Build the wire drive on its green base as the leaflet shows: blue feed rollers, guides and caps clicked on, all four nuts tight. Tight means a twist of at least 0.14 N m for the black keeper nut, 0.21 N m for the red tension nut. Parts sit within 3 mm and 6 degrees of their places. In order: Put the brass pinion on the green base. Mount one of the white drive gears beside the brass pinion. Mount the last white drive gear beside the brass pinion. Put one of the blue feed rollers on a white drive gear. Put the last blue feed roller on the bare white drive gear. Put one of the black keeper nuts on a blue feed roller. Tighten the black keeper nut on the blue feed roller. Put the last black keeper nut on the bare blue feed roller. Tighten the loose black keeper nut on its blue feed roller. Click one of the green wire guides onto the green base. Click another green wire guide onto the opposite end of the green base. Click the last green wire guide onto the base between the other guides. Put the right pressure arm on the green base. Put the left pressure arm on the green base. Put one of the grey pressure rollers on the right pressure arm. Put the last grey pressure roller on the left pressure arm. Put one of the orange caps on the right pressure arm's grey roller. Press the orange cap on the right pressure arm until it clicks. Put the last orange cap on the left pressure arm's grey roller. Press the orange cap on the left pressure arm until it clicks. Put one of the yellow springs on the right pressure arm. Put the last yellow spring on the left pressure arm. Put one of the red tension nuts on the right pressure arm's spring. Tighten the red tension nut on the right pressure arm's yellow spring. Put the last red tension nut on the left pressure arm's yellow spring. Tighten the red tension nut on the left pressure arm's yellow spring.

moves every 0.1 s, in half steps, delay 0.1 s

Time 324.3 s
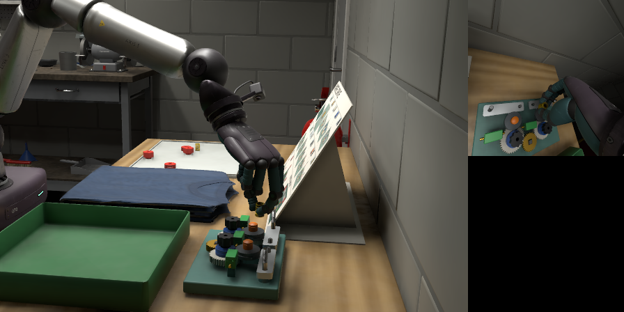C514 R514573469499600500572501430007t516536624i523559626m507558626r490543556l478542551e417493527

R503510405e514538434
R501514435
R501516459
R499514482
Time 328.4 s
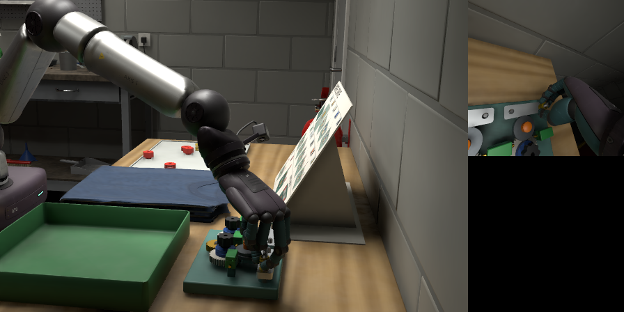C514 R515588453500600500572500430009t515534625i524559626m506558626r490543556l478542551e423504513

R498464504t500492500i500509500m500509500r500499502l500499501
R495448511501498498500i500507500m500508500r500500504l500500503
R493436536501492498500t500496500i500503500m500505500r500499505l501499503
R489436565500486500500r500499503l501498506
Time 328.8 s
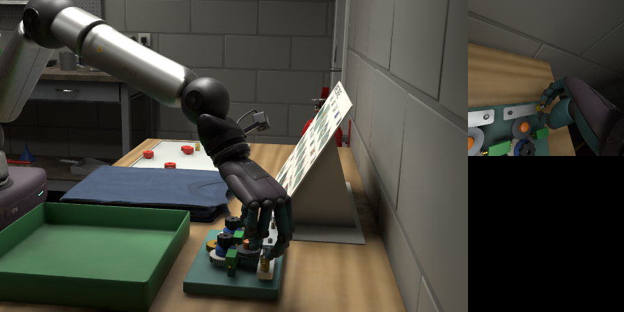C514 R515582454500600500572500431024t515527625i524567626m506566626r490543559l478541553e422502514

R482442604500478500500r500497504
R478452633500474500500r500498504l500500503
R475462651500470500500l500500502
R473472659500468500500r500500502
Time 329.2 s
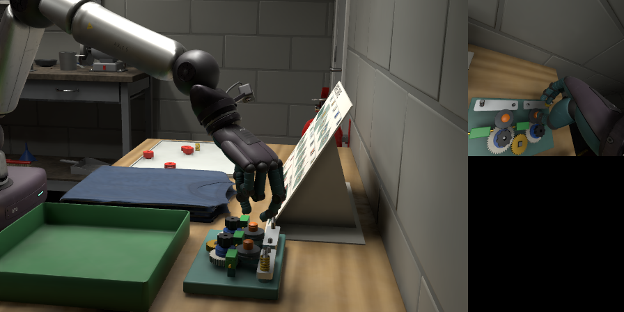C514 R512572471501600500580499440024t515527625i524566626m506567626r490540564l478540558e414493520

R474482661501466503500r500500502
R473486663502466501500l501500501
R473492663502466501500
R472494662500466500500
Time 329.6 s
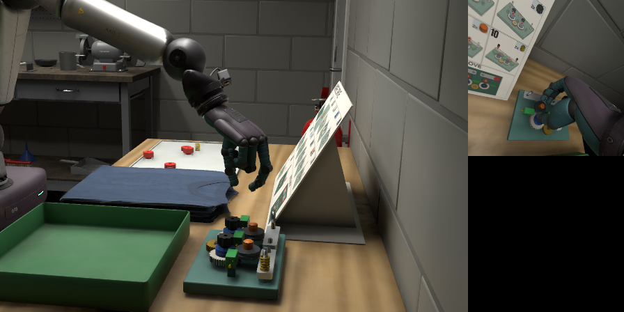C514 R508569498500600500590500457024t515527625i524566626m506567626r490540566l479539559e404485530

R473498663500466500500
R474498661500466500500
R474500661502466501500
R472502661502466501500
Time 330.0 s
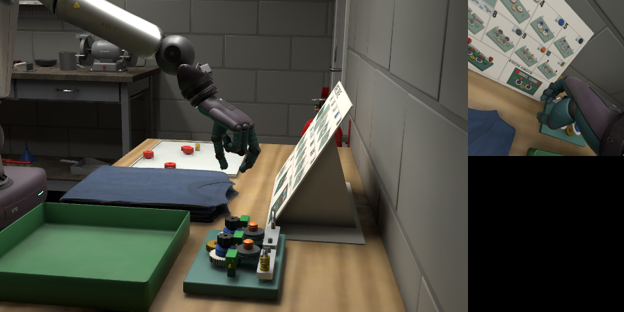C514 R504569526501600500597499476024t515527625i524566626m506567626r490540566l479539560e397481537

R472504662502466501500
R472506662500466500500
R473506663500466500500
R472510661500466500500
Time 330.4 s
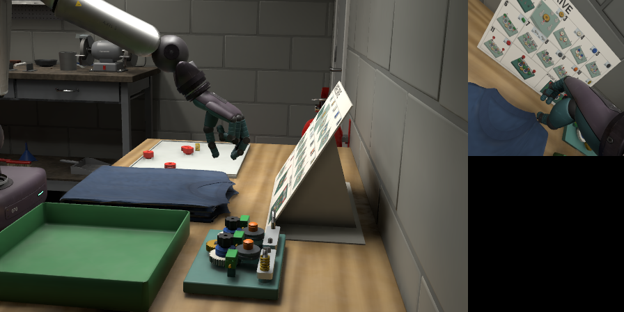C514 R499570553500600500600500495024t515527625i524566626m506567626r490540566l479539560e393479542

R474510661502466501500
R472512661502466501500e519506517
R472512661502466501500
R472512661500466500500
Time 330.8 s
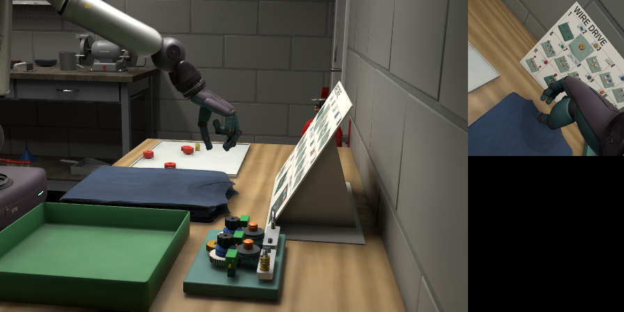C514 R495572581500600500599500515024t515527625i524566626m506567626r490540566l479539560e394479546

R472512661500466500500
R472514661500466500500
R473514659502466501500
R473516659503466499500
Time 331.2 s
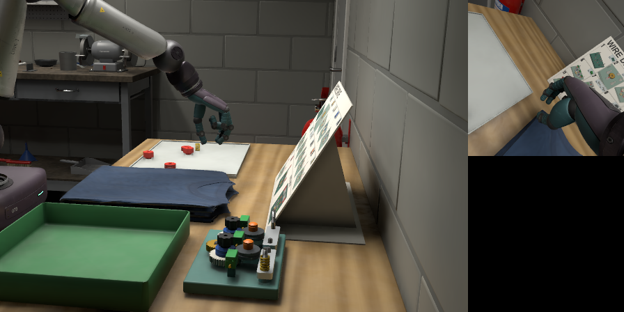C514 R491574608499600499594501535024t515527625i524566626m506567626r490540566l479539560e399481552

R473516659503466499500
R472518661501466498500
R472520661500468500500
R473522659500468500500
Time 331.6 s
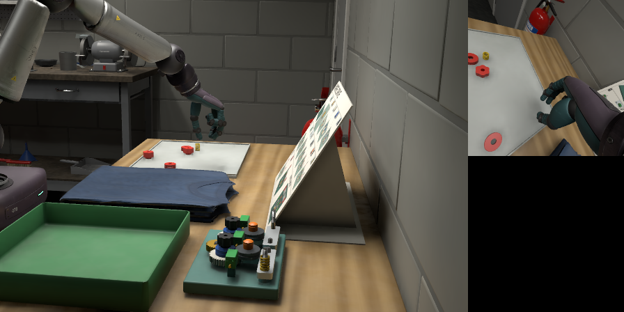C514 R486578636500600500585500553024t515527625i524566626m506567626r490540566l479539560e407486560

R473524659503466499500
R472526656503466499500
R474526646503470499500
R476526632503472499500
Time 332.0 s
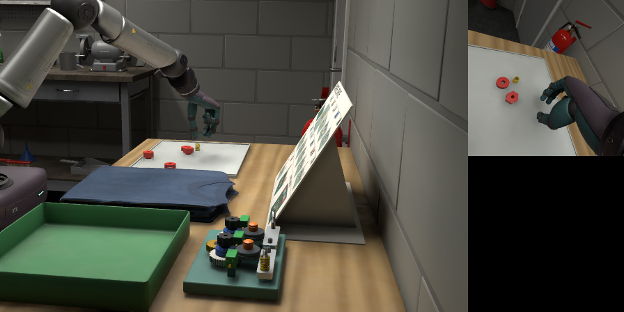C514 R482582663499600500573501568024t515527625i524566626m506567626r490540566l479539560e416495572

R481526607501478498500
R484524585501482498500
R487522558500488500500
R493520536502492501500
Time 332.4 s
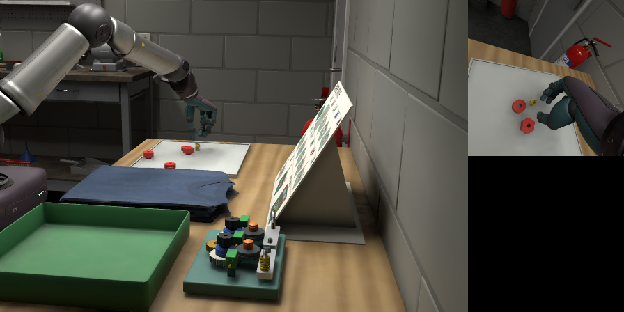C514 R479587681500600500564501577024t515527625i524566626m506567626r490540566l479539560e422505584

R495516517e515522511
R497510507
R497504501
hold
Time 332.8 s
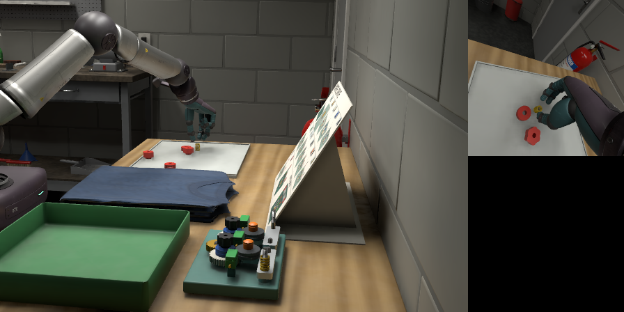C514 R478590685499600500562500579024t515527625i524566626m506567626r490540566l479539560e424509586

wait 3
R497498497
R498498495
hold
hold
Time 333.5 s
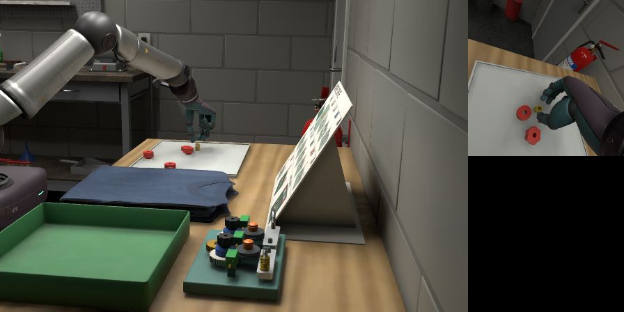C514 R478590684499600500562500579024t515527625i524566626m506567626r490540566l479539560e424509586

hold
R498508499
R498518499
R498526499
R498526499
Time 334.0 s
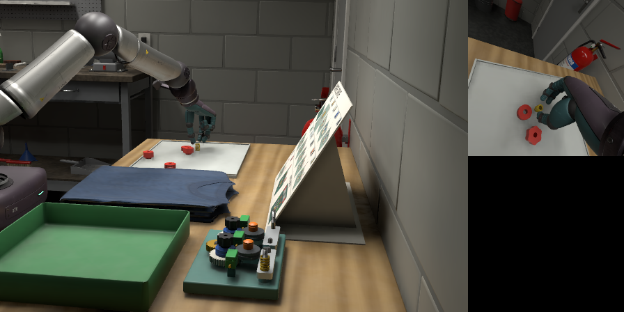C514 R478592684499600500562500579024t515527625i524566626m506567626r490540566l479539560e424510586

R498522499
R496514498501500498500
R496506498
hold
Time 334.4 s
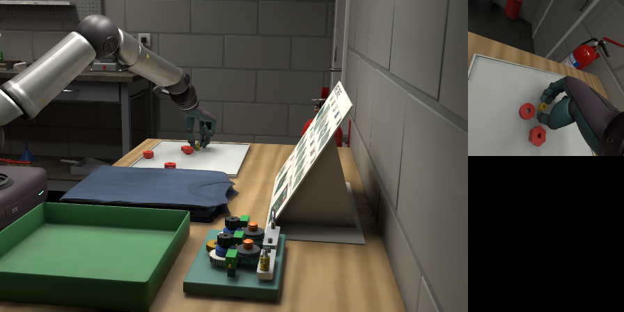C514 R478596684500600500562500579024t515527625i524566626m506567626r490540566l479539560e425511587

hold
Rt500506500i500494500m500494500
hold
Rt500506500i500494500m500494500
Rt500506500i500494500m500494500
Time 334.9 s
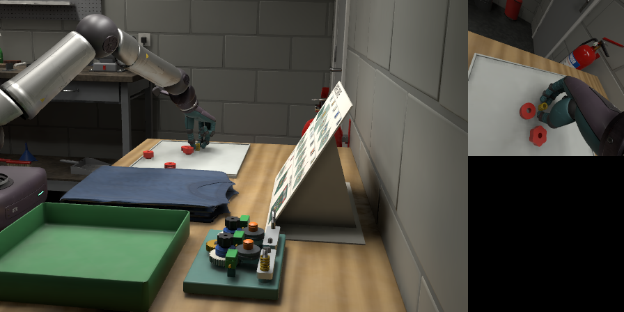C514 R478596684500600500562500579016t515531625i524562626m506563626r490540566l479539560e425511588

Rt499505500i500494500m500494500
Rt500501499i500498499m500494499
Rt500504499i499497499m500498499
Rt501509497i499496498m500498498r500500498l500500499
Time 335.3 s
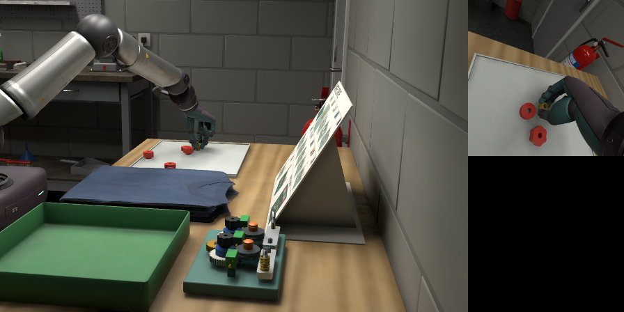C514 R478596684500600500562500579009t515534625i524558626m506557626r490540566l479539560e425511587

Rt501512496i499495498m500498498r500500497l500500497
R499490497m500497498l501500497
R499478493t500509497i499494498m500496498r500500497
R498466475500504500500r500500497l501501498
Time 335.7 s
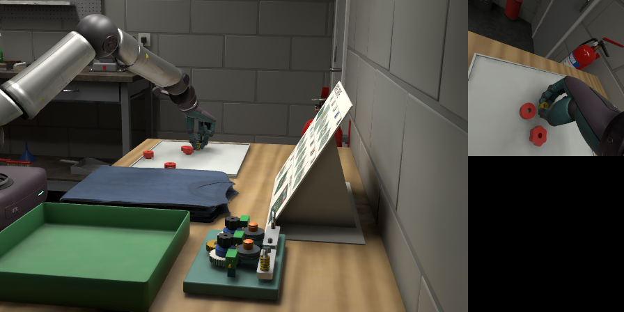C514 R478596684500600500562500579007t516536624i524558625m506557625r490540564l479539557e425511587

R497458453500508500500l500500498
R497456422500514500500r500500497l500500498
R498456396500518500500r500500497l500500498
R499460368500524500500
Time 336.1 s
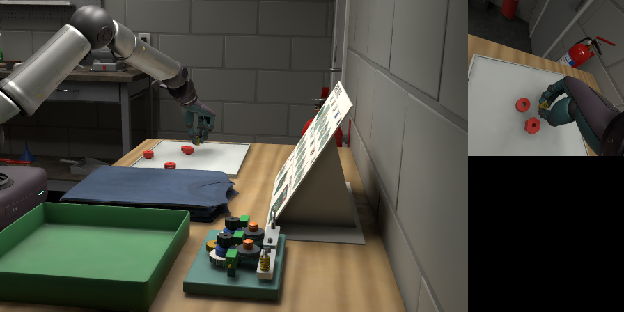C514 R478590678500600501565500576006t515536624i524558625m506557625r490540561l479540555e422505583

R502462348498528499500r500501497l500501498
R508466335498530499500
R510470329499530502500
R515474329499530502500r500501499l500501499
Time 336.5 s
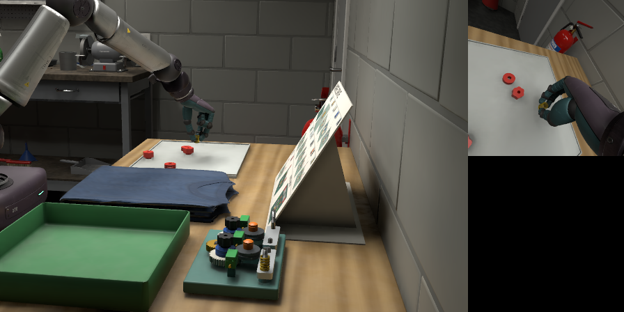C514 R479583654501600500576499566006t515536624i524558625m506557625r490540557l479540552e413492570

R516474330499530502500
R518476331498530499500
R521478330498530499500r499501499
R525482330500528500500
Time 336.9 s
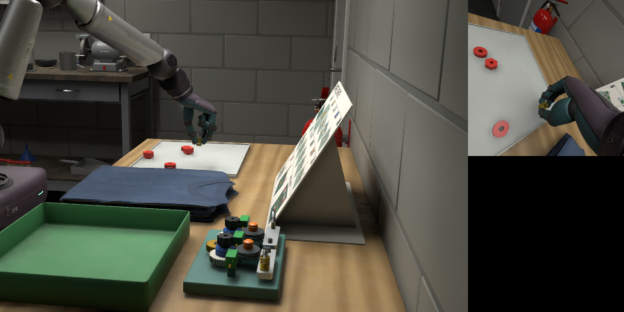C514 R482579626500600500586500551006t515536624i524558625m506557625r490541557l478541551e403483557

R530482329499528502500
R534484331499528502500
R535484334499528502500
R537486333500528500500e484496453
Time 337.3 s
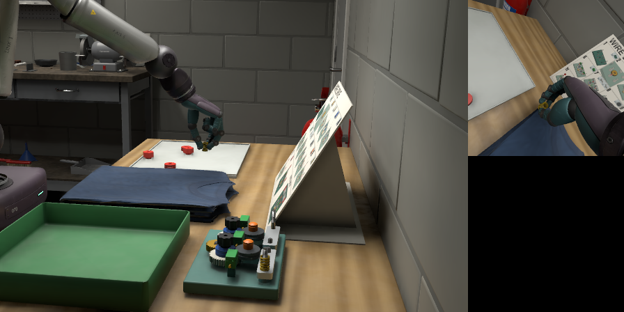C514 R488576597500600500593500536006t515536624i524558625m506557625r490542556l478542551e396480547

R540486332498528499500e491500457
R542488331498528499500
R543490333498528499500
R547492335500528500500
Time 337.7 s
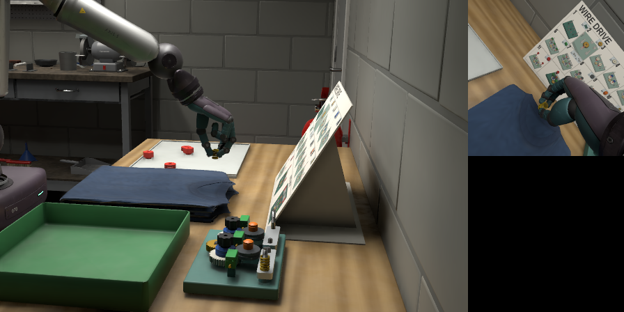C514 R495574569500600500598500520006t515536624i524558625m506557625r490542556l478542551e394480540

R549492336500528500500
R553494336500528500500
R555494336498526499500
R557498337498526499500
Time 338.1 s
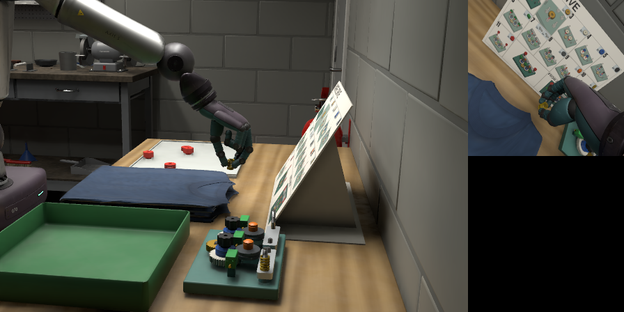C514 R504573541500600500600500504006t515536624i524558625m506557625r490542556l478542551e397482533

R556500339500526500500
R555502352500524500500
R551504365501522498500
R542508390499518497500
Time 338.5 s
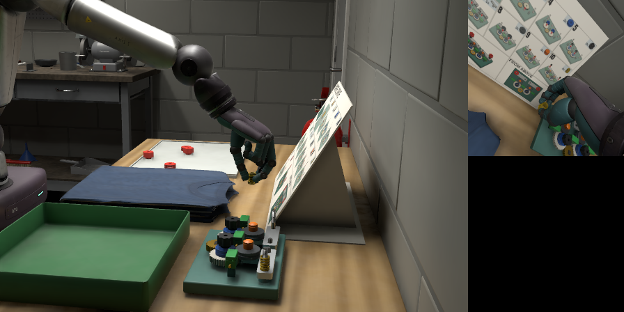C514 R514573515499600501599501489006t515536624i524558625m506557625r490542556l478542551e405487525

R534512408498514499500t501508498r500501500l500500499
R523514438498510499500
R515516461
R506514481
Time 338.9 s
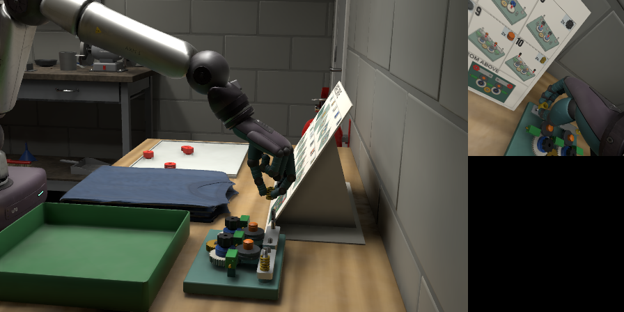C514 R521575498499600500598501480007t515536624i524557625m506557625r490542556l478542551e412493519

R503510493
hold
hold
R497500501
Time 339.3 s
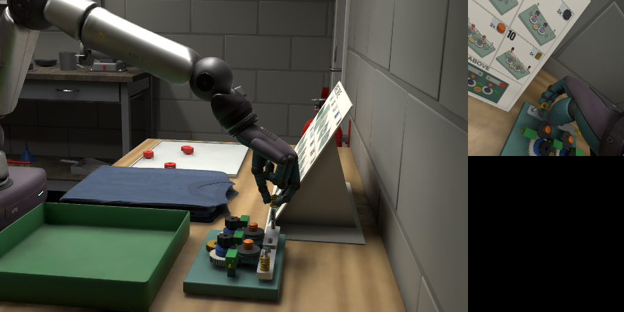C514 R522577495500600500598500479007t515536624i524557625m506557625r490543556l478542551e414494518

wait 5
R497498501
hold
hold
R497500503
R497502503503500499500
R497506503
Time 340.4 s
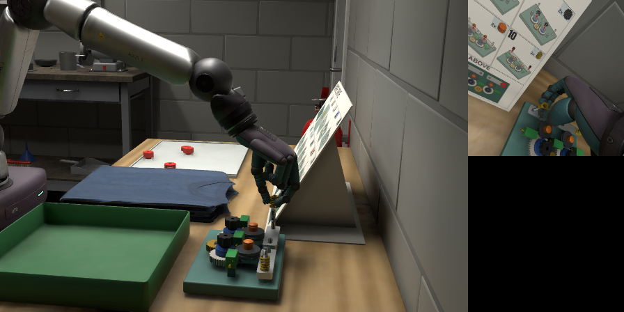C514 R522578496500600500598500479007t515536624i524557625m506557625r490543556l478542551e414494518

R497506501
R497508501
R498508499
R498506499
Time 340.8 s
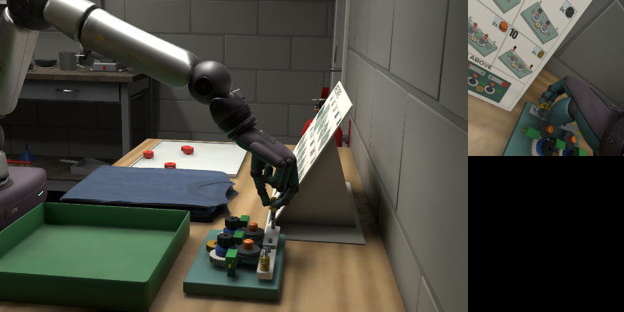C514 R522579496500600501598500479007t515535624i524557625m506557625r490543556l478542551e414494518

hold
hold
R498498499t502510497m500498499
R498492499
R498490499
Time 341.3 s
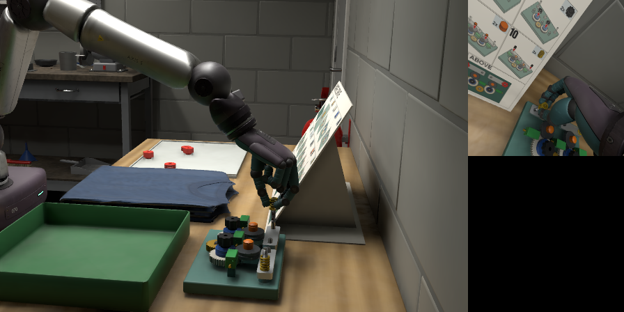C514 R522579496501600501598500479007t516535624i524557625m506556625r490543556l478542551e414494517

hold
hold
hold
hold
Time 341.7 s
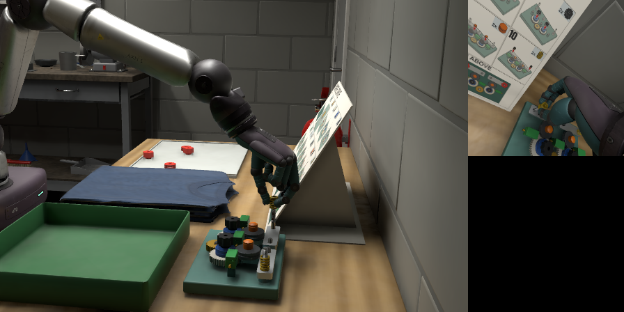C514 R522578496500600501598500479007t516536624i524557625m506557625r490543556l478542551e414494518

R498500499501500498500
hold
R496502498
R498504499501500498500
R497508501
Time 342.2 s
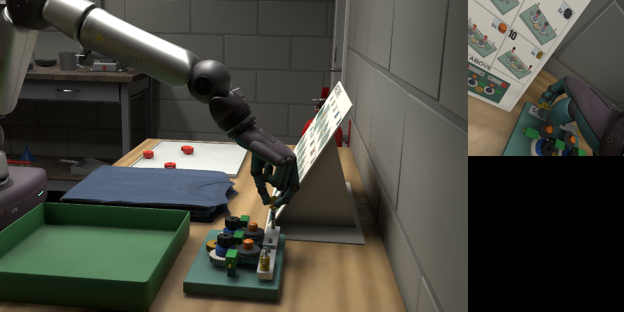C514 R522578496501600501598499479007t516536624i524557625m506557625r490543556l478542551e413494517

R497510501
hold
hold
Rt500509497i498494498m500497500
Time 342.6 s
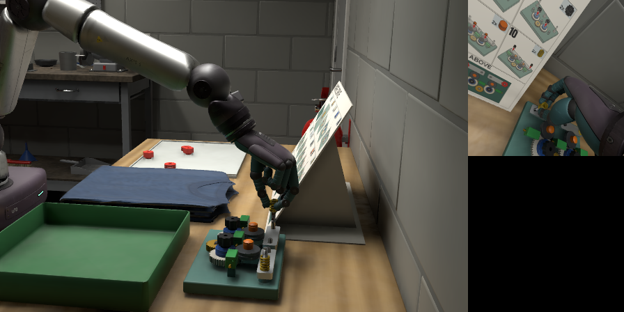C514 R522580496502600502598499479007t516536624i524557625m506557625r490543556l478542551e414494517

hold
hold
R497504501
R497512501
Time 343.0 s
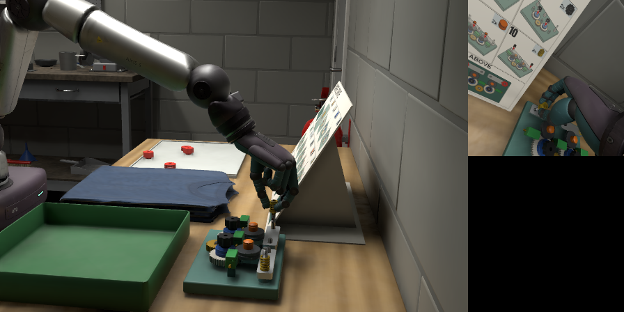C514 R522580496502600502598499479007t515536624i524558626m506557626r490543556l478542551e414494517

R497524501
R500534500
R498534499
R497530501
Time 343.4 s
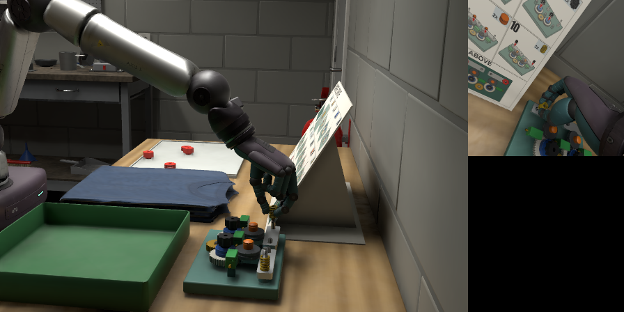C514 R522583496502600502598499479007t515536624i524558626m506557626r490543556l478542551e415495516

R497520501
R497512501
hold
R497502501
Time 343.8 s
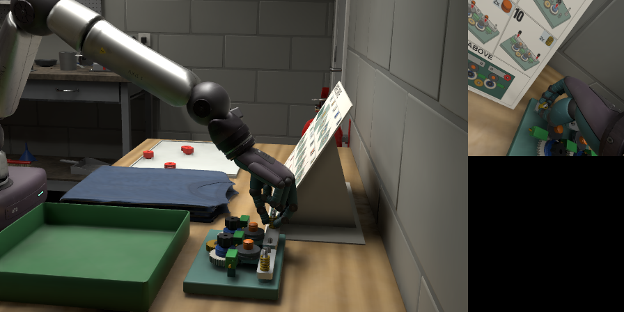C514 R522588496502600502598499479007t515536624i524558626m506557626r490543556l478542551e416497516

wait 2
R498498499t501504499i500497499m500498499
R498496499t500499500i500499500m500500501
R497490501t500498500i500502500m500502500
R497482501t500496500i500504500m500505500
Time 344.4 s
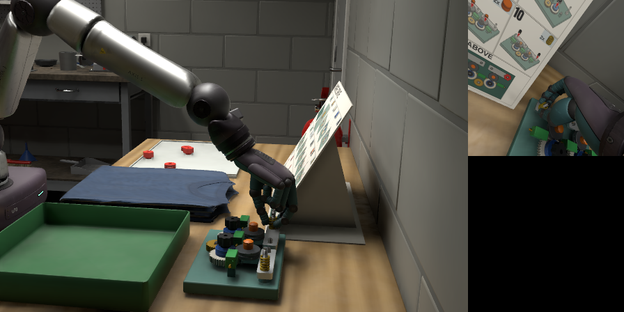C514 R522588496502600502598499479008t515535624i524558626m506557626r490543556l478542551e416497516

R496464505t500490500i500511500m500512499r500499502l500499501
R491450509t500486500i499516499m500518498r500499504l501498505
R474442530i500512499m500513499l501499504
R451444555500498500500i500506500m500505500r500499506l501498504
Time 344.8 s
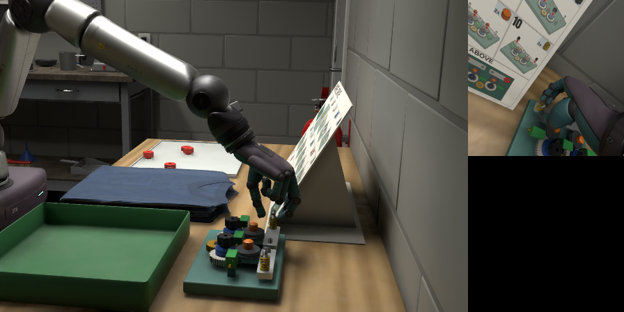C514 R521583496502600502598499479028t515526624i524568626m506569625r490542558l478540552e414495517

R427452586r500499505l501499504
R413462608r500499505
R404472623499498502500l500501503
R400482631499496502500l500500502
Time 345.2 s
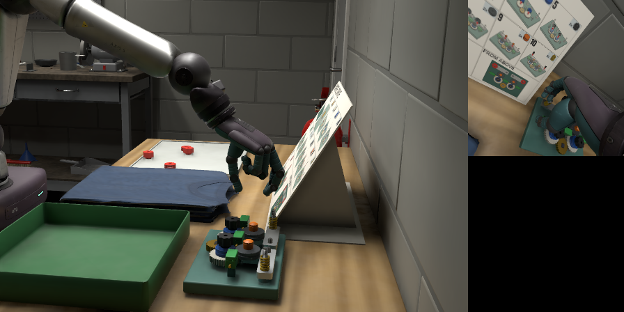C514 R511575508502600502598498480040t515520624i524574626m506574625r490541564l479539558e404486525

R401488633
R405494635
R408496638500498500500
R411500640499496502500
